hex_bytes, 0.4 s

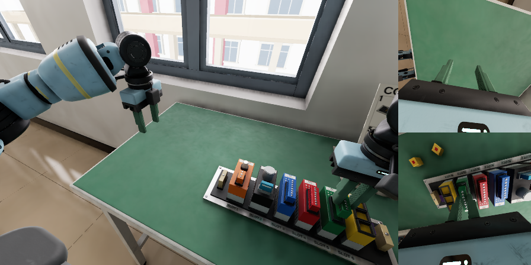R 294 314 193, -1 100 0, -90 0 43, 14. L -153 292 436, 0 100 1, 43 -1 90, 53. Base. Camera 439, 0 60 80, 100 0 0

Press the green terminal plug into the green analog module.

8037F08577F37E582BFFF800800800800800800850800800800
